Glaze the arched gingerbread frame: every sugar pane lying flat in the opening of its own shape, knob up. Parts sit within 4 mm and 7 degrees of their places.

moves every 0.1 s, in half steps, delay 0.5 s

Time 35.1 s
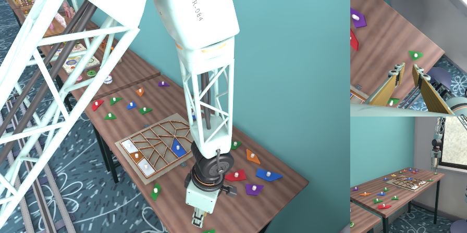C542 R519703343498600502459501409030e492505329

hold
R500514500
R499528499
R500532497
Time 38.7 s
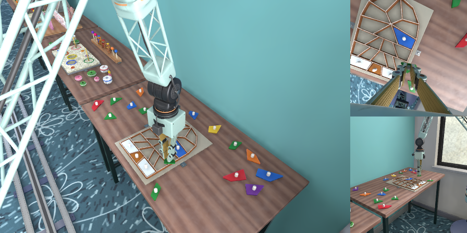C542 R490697408501600498577498437013e459505373

R462516577503462503500
R473516557504472502500
R483516534504480502500
R492510518
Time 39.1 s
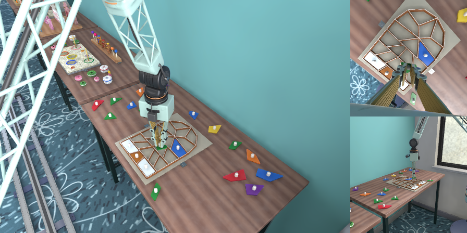C542 R479699431501600498596499472013e451509384

hold
hold
hold
R501516499
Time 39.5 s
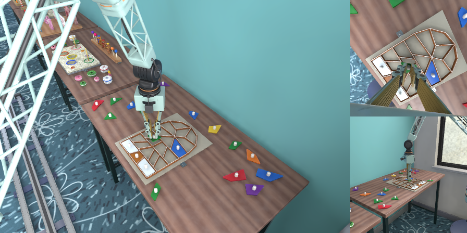C542 R471702446501600498600499496013e445515394

R503530500
R501536501
R500530500
R500520500
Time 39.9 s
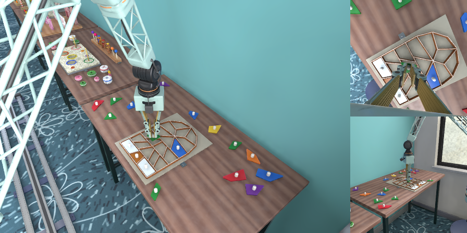C542 R471703447500600499600500499013e445516395

R500514500501500499516
R500506500
hold
R500502500
